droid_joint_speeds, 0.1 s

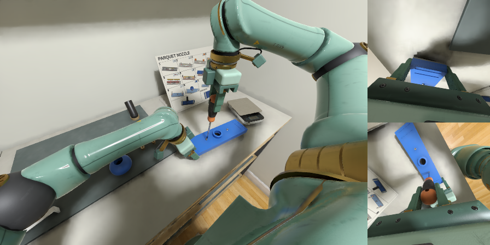R joints 132 74 -93 127 160 -132 39, 387 -321 217, 0 0 -100, -90 43 0, 31. L joints 90 -14 -90 77 101 -76 14, 400 -241 26, -7 -43 -90, 99 -15 0, 79. Torso joints 213. Base. Head -37 44. Camera 188 -49 450, 57 -43 -70, -60 -80 0

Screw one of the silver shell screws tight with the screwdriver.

[-0.37, -0.02, 0.41, -0.02, 0.09, -0.18, -1.94, 0.80, 0.00, 0.00, 0.00, 0.00, 0.00, 0.00, 0.00, 0.37, 0.000, 0.000, 0.000, 0.00, 0.00, 0.00]
